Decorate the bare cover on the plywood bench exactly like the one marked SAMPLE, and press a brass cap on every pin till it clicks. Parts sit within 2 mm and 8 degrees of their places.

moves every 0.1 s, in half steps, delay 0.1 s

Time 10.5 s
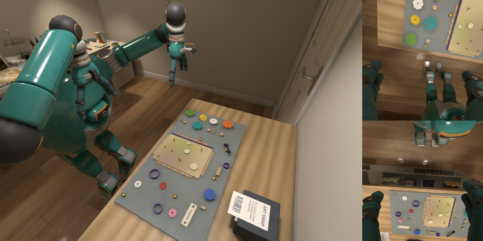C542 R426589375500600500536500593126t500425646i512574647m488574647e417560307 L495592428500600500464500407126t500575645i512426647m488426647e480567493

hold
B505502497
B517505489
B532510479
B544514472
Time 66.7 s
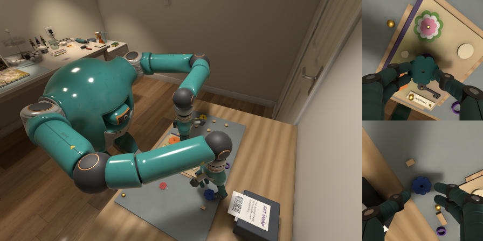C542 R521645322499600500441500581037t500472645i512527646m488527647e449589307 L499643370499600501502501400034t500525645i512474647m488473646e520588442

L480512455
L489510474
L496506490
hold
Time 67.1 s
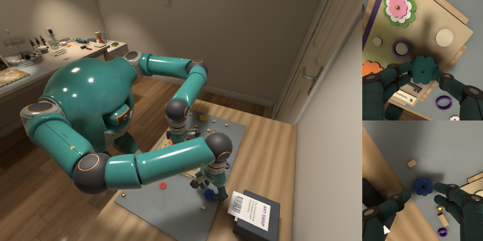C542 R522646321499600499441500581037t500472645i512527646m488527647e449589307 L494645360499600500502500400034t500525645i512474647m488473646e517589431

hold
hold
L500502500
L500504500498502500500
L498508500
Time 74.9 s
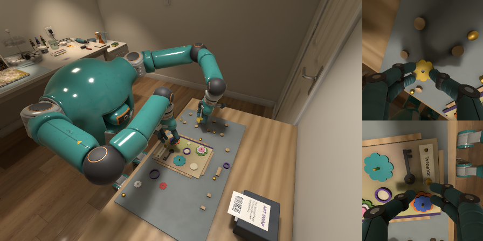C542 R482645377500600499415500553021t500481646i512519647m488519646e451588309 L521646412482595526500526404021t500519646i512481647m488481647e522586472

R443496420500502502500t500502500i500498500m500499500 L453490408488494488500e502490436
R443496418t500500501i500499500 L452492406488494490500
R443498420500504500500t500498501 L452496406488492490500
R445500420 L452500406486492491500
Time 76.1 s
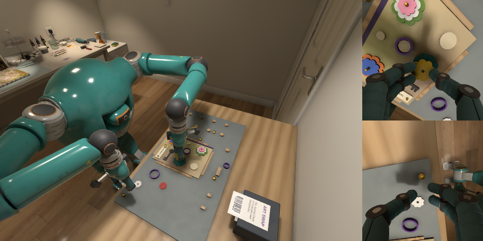C542 R446647326500600500419500558017t500482646i512516647m488517646e389581278 L494645360499600500515501401021t500519646i512481647m488481647e517586432

R494506490 L500500500498500500500
hold
hold
hold
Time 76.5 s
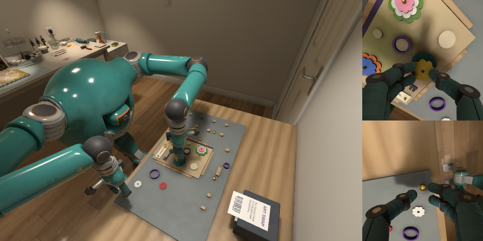C542 R443648323499600499419500558017t500482646i512516647m488517646e385580278 L493646360499600499515500401021t500519646i512481647m488481647e517586432

R502512500500502500500t500503499i500499500m500499500 L502502500502498500500
R502524498t500506498i500496499m500497499 L502506500
R500526498t500502500i500499500m500499500 L500508498500498500500
R500522500498500500500t500504499i500497499m500497499 L500508498
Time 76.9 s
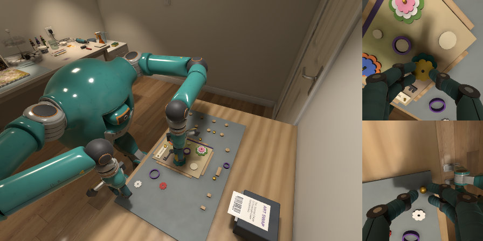C542 R444651323499600499419500559012t500486645i512515646m488516646e386582278 L494646360499600500516500401021t500519646i512481647m488481647e517586431

R500516500t500498501i500501501m500500501 L500510500
R502510500t500503501i500497501m500497501 L500512502
Rt500502501i500496501m500497501 L500512500
Rm500496500 L500512500
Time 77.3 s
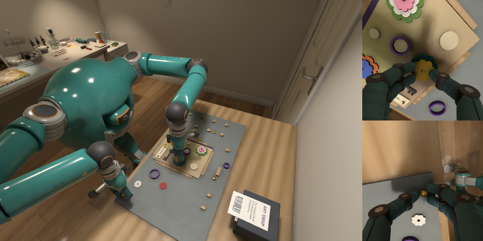C542 R444654323499600498419500559010t500487645i512513647m488514646e387583277 L493649360499600500517500401021t500519646i512481647m488481647e517588431

R500506500t500502499i500498499m500498499 L500512500e500500500
Rt500506498i500496499m500496499 L500508500e500496500
Ri500495498m500496499 Lt500498498i500501499m500501499
R498504500i500496499m500497499 L502502500t500504499i500497499m500497499
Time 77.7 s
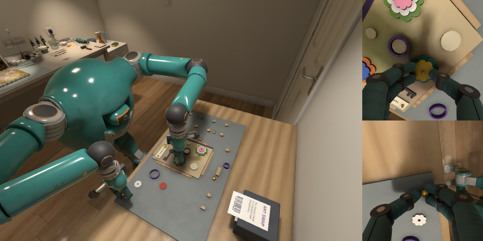C542 R444654323499600498419501559004t500489645i512511646m488511646e387583277 L493650359499600500517500401021t500519646i512481647m488481647e517588431

Lt500507500i500494500m500494500
Lt500508500i500493500m500493500
Lt500507500
Lt500505500m500498500
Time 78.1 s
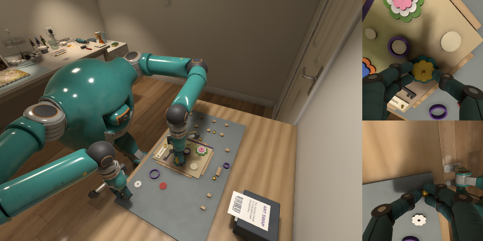C542 R444654323499600498419501559003t500490645i512510646m488510646e387583277 L494651360499600500517500401032t500525645i512476647m488476647e517588431

Lt500501500i500499500
hold
R500502500 Lt500499500
L500498500t500499500
L500488500
L500478502t500496500i500504500m500504500
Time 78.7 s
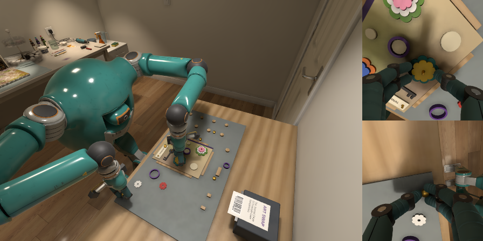C542 R444654323499600498419500559003t500490645i512510646m488510646e387583277 L494650360499600500517500401035t500527645i512475646m488475646e517588431

L511476514500494500500t500496500i500505500m500505500
R500500500 L525480529500484500500t500496500
R500492500 L546482552500472500500t500496500i500505500m500505500
R500484502 L563486574500464500500t500496500i500505500m500505500
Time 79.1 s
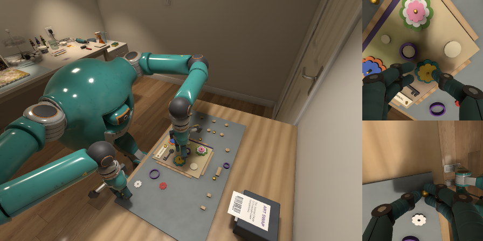C542 R444654323499600498419500559003t500490645i512510646m488510646e387583277 L497646364499600500525500403027t500523645i512479646m488479646e518585435

R509478516 L571494585500460500500t500496500
R521478531 L569504585502460500500t500499500i500501500m500501500
R540478557 L563510574502464500500t500495499i500504499m500504499
R555478578e617514516 L552516560500470500500t500499500i500501500m500501500
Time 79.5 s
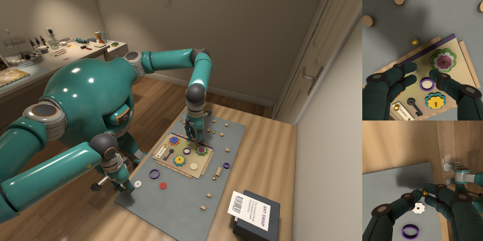C542 R447649328499600498419500559003t500490645i512510646m488510646e391583278 L513645382499600500552500415019t500519645i512483646m488483646e522584454

R559482588e627514527 L536516541500480500500t500496499i500503499m500503499
R559488592e628514541 L521514525502488500500t500501501i500499501m500499501
R559496590502500500500e616514548 L508508510t500500501
R559502588502500500500e608512558 L502502502500498500500t500501501
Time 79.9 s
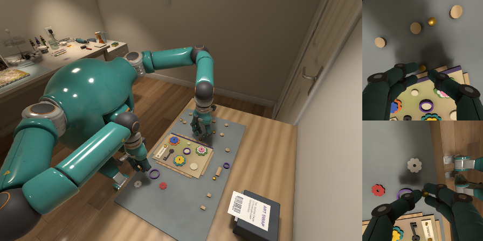C542 R460646347499600498419500559003t500490645i512510646m488510646e417587283 L520648389499600500563501422016t500517645i512484646m488484646e522585464

R553510578
R545510566
R530512543
R517512525
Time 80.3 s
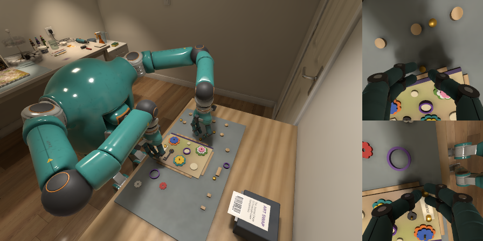C542 R471647363499600499419500559003t500490645i512510646m488510646e438589295 L520648389499600500563501423017t500518646i512483647m488483647e522585465

hold
R502502502
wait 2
R502502500
R504504498
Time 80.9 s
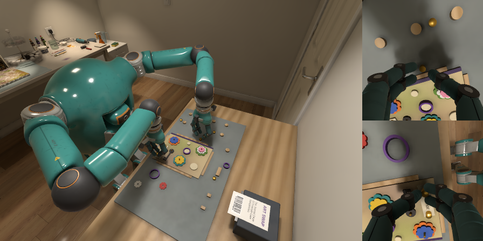C542 R472649365499600499419500559003t500490645i512510646m488510646e441591298 L520648389499600500563500423017t500518646i512483647m488483647e522585465

R504506498
R500506500 L500502500t500499500i500502500m500502500
R500508500 L500512500
R500510500t500503499 L500522498
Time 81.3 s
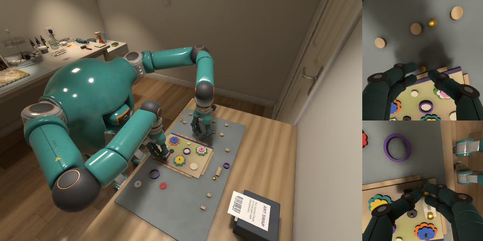C542 R473650365499600499419500559003t500490645i512510646m488510646e441591298 L520648389499600500563500423017t500517646i512483647m488483647e522585465

Rt500501500i500499500m500499500 L500524498t500499500
Rt500499500i500501500m500501500 L500520500
Rt500498500i500502500m500502500 L500516500
R500498500t500497500i500503500m500503500 L500512500t500496500i500505500m500505500
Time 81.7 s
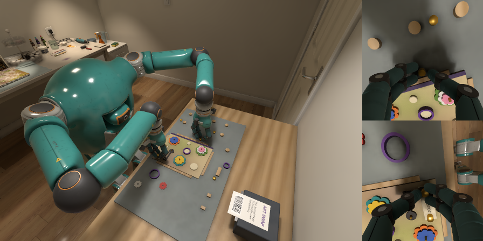C542 R473651365499600499419500559004t500490645i512510647m488511646e441592298 L520653389499600500563501423014t500516646i512485647m488485647e523588464

R498486500m500503500 Lt500497499i500503499m500503499
R494474504i500502500m500502500 Lt500494498i500505498m500505498
R484480513t500498500 Lt500494498i500505498m500505498
R475492519t500498500i500501500
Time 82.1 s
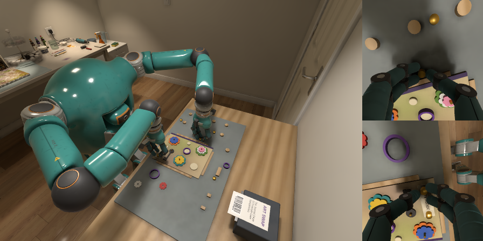C542 R472648365499600499419500559009t500487645i512513647m488514646e441591298 L519653389499600500563500423008t500513645i512488646m488488646e523588464

R479502515t500498500 L500502502t500497499
R492508506m500500501
R500514500t500499500
R500518498
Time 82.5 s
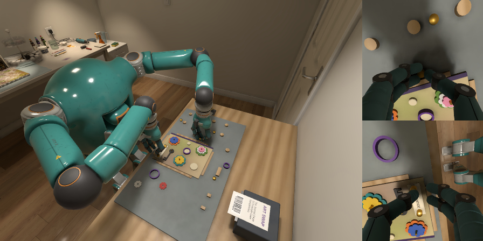C542 R469648368499600499419500559012t500485645i512514647m488514646e442591299 L520654389499600500563500423003t500511644i512492645m488489646e523588464

R500518500 L500500502
R498520500 Lt500499500i500499501m500502500
Rt500497502
R498516502t500496503 L500498498
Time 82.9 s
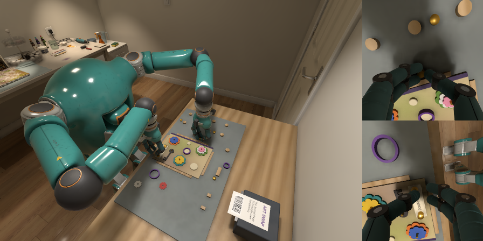C542 R469649367501600498419501559010t500487643i512514647m488514647e442591299 L519654389499600500563500423004t500511644i512492645m488489646e523588464

R498500502t500495503 L502490498
R496482498t500490504i500505500m500505500 L498482498500502500500
R493476484t500488503i500507500m500506500 L486476493500506500500m500503499
R487478466t500494500i500506500m500506500 L467476481500510500500
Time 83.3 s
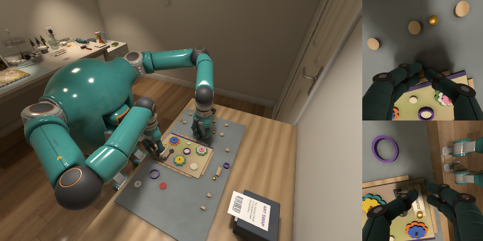C542 R469648367500600499419500559014t500483646i512515647m488514647e442591299 L519652389499600500563501422005t500512645i512491646m488489646e522587464

R476484439502498500500t500499499e440480454 L439478466500520500500e499484462
R467488415 L416482455500528500500e498486448
R462496405500498500500 L404488450500532500500e496492436
R462504407 L406494449500530500500
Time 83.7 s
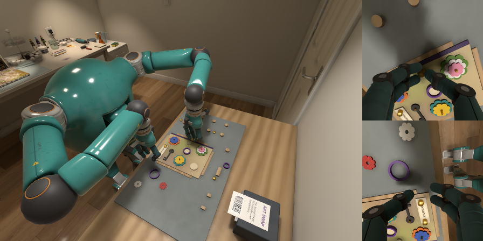C542 R464644355500600500419500558026t500477646i512520647m488520647e429587289 L507647383499600500551500414005t500512645i512491646m488489646e522585457

R467510417 L416502455500526500500
R473514433498498502500 L433508465500522502500
R484514455 L453510476500516502500
R491512474 L473510487498510500500
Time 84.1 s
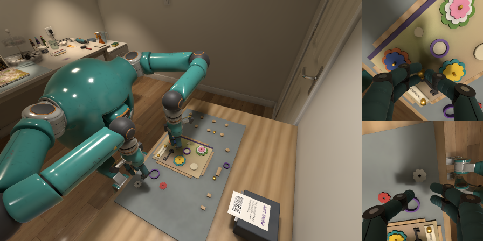C542 R456646337499600499418500557025t500478646i512520647m488520647e409586280 L489647374499600500533501406005t500512645i512491646m488489646e520585442

R496508488 L490506494
hold
L500500500500500502500
hold
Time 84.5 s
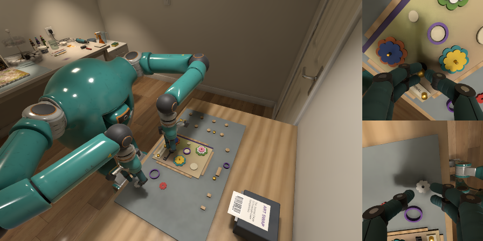C542 R455647334499600499418500557025t500478646i512520647m488520647e405586279 L485648372499600500529500404005t500512645i512491646m488489646e519586439

hold
L502504502
L504506502
L502508502
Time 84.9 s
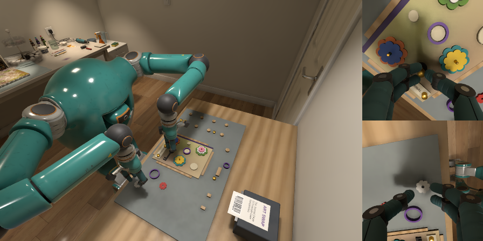C542 R455647334499600499418500557025t500478646i512520647m488520647e405586279 L485648372499600500529500404005t500512645i512491646m488489646e519586440

L500508500
L500510500
L500510500m500502499
Lt500499500m500501500
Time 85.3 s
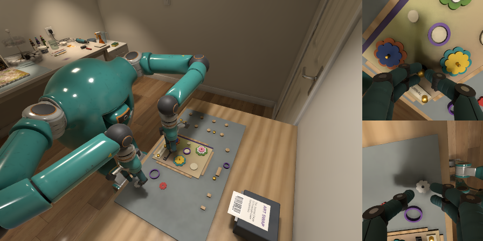C542 R455647334499600499418500557025t500478646i512520647m488520647e405586279 L486650372499600500529500404005t500512645i512491646m488489646e520587440

L500502500t500501500i500499500m500499500
Lt500502500i500497500m500497500
Lt500502500
Lt500502500
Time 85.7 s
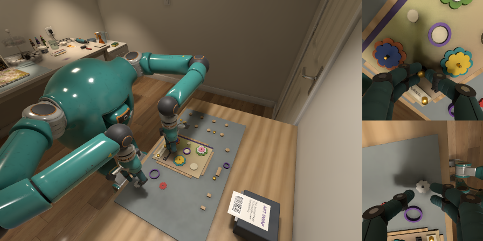C542 R455647334499600499418500557025t500478646i512520647m488520647e405586279 L486651372499600500529500404006t500513645i512490646m488488646e520588440

R500502500t500504500i500497500m500497500 Lt500501500i500498500
R500512500t500505498i500497499m500497499 Lt500501500m500499500
R500520500500500498500t500503500i500497500m500497500 L500498500i500498500
R500524500t500501500m500499500 L500484502
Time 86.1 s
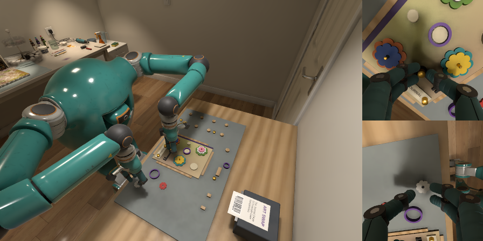C542 R455648334499600499418500557021t500480646i512519647m488519647e405587279 L486651372499600500529500404010t500514645i512487646m488486646e520588440

R500522500 L498472504
R500516500 L493480518t500501500
R500510500t500505500i500496500m500495500 L487492529
Ri500495500 L493502520
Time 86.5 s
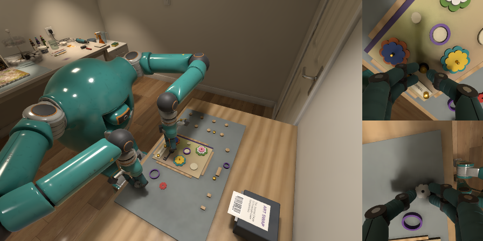C542 R455653334500600499418500557019t500481646i512517647m488518647e405589279 L485647374499600500529500404012t500515645i512486646m488486646e520585441

Rt500506500i500495500m500494500 L498508506
Rt500500499i500495500m500500499 L500514500
Rt500503499i500498499m500498499 L500518500
Rt500505498i500496498m500495498 L500520502502500500500t500501501i500500501
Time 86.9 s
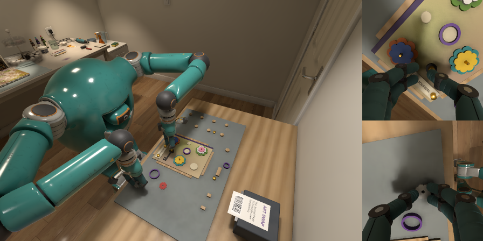C542 R455653334500600499418500557012t500485646i512515647m488515647e405589279 L484648376499600499529500404012t500515645i512486646m488486646e520586443

L498522504
Rt500505499 L498522504t500502502
R502500500t500504499i500497499 L498518504t500503503
R502494500 L498502506
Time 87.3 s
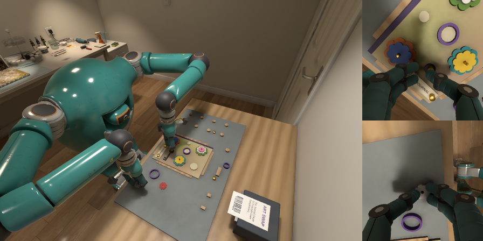C542 R455653334500600499418501557009t500487645i512513646m488514647e405589279 L484649376500600498529498404010t500513644i512486647m488486646e520586443

R504484502 L500486506t500507503i500498499m500498500
R511478514500502500500 L514478509502506502500t500506502
R519476533 L533476515500514500500t500503500i500498500m500498500
R536478561500504502500 L559482526500526500500t500500499e506484546
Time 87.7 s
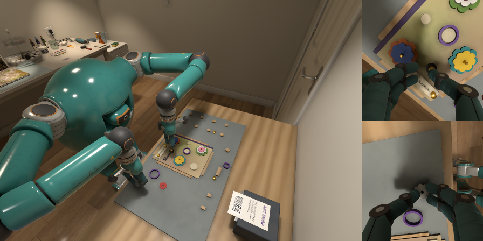C542 R456650335500600499418501558009t500487645i512513646m488514647e407588280 L485646377499600500527500404016t500519647i512485646m488485646e521585444

R551480582500508502500e604498540 L581486537502534500500t500498499
R557482592500508500500 L592490543500538500500
R558484594500508500500 L592494543500540500500
R558488594502508500500 L592498541500540500500
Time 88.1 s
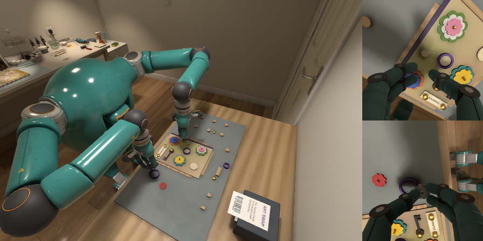C542 R466646351499600499421500561009t500487645i512513646m488514647e427588288 L501643384499600500504500400017t500518646i512484647m488484646e522583457

R558492594502508500500 L592504541500540500500
R557498592500506498500 L590510541500540500500
R555500592500506498500 L590512541500540500500
R549504582500508500500e557498576 L581516537500534498500
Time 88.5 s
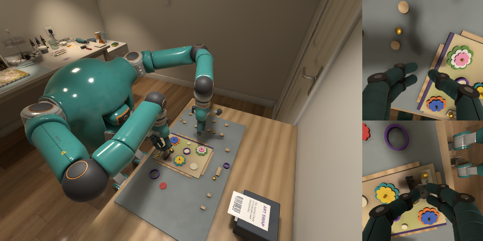C542 R479644371499600499424500565009t500487645i512513646m488514647e447589304 L521644392498600500475499403017t500518646i512484647m488484646e522585468

R541506567500506500500e542496564 L567518529500528498500
R528508545502504498500 L543516520500520498500
R515508525 L524512511500512500500
R506504510 L510506504500506500500
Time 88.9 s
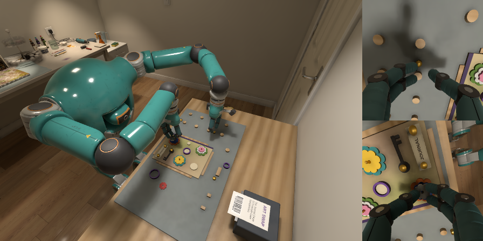C542 R488645386499600499427500569009t500487645i512513646m488514647e457589319 L536647399499600500455499411017t500518646i512484647m488484646e522587473

hold
hold
L500500500
L500502500t500499500i500501500
R502504500500502500500 L500510500500500498500t500495498i500503499m500502499
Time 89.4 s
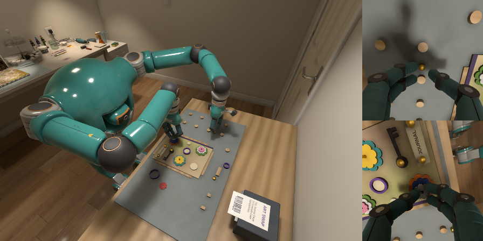C542 R488646387500600499428500569009t500487645i512513646m488514647e458590320 L537648399499600500453499412017t500518646i512484647m488484646e522587473

R502506500498504500500 L500520500t500499500i500501500m500499500
R502508500 L500524500t500499500m500501500
R500510500500502500500 L500522500
R500514500 L500518500
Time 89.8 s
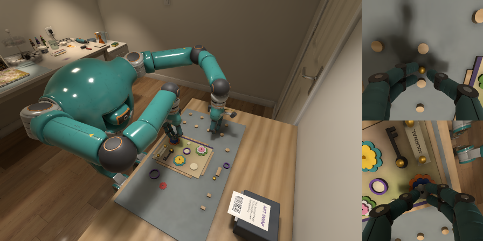C542 R489647387500600498429501570009t500487645i512513646m488514647e458590320 L537652399499600500453500412014t500516645i512485646m488484646e522589473

R500514500 L500510500t500496500i500504500m500503500
R500512500 L500506500t500495500i500505500m500504500
R500508500t500504498 Lt500496500
Rt500502499i500499499m500498499 Lt500499500i500501500m500500501
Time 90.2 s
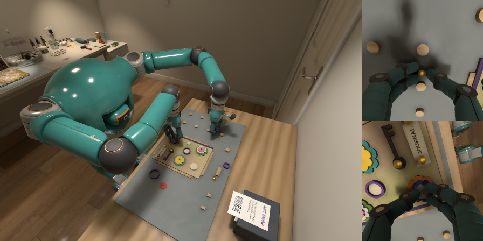C542 R489650387499600499429500571009t500487645i512513646m488514647e458592320 L537653399500600499453499412010t500514645i512487647m488486646e522590473

Rt500497500i500503500m500502500 Lt500496499i500503499m500502500
Rt500494500i500505500m500504500 Lt500494498i500504499m500504499
Rt500493500i500506500m500505500
Rt500493501 Li500503499
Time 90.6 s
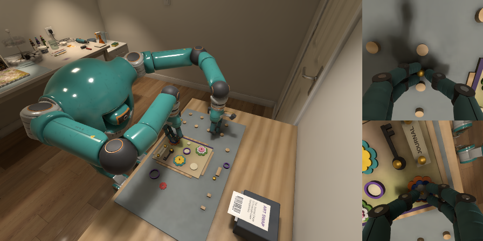C542 R489650387500600499429501571012t500486645i512515646m488515646e458592320 L537654399500600499453499412004t500511645i512490646m488488646e522590473

Rt500494501i500502500m500502500 L500504500i500503499
Rt500497501
Rt500500501
Rt500502500
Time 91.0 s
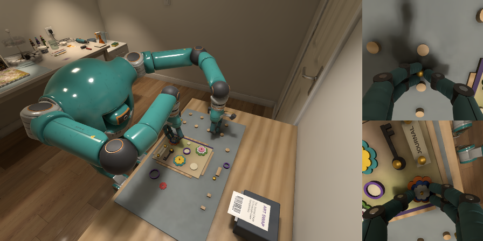C542 R489650387500600499429501571023t500479646i512518646m488518647e458592320 L537654399499600500453499412003t500510645i512491646m488489646e522590473

R502498500
R502488500 L500502500
R500478498t500498500i500502501m500502500
R497476484t500498500
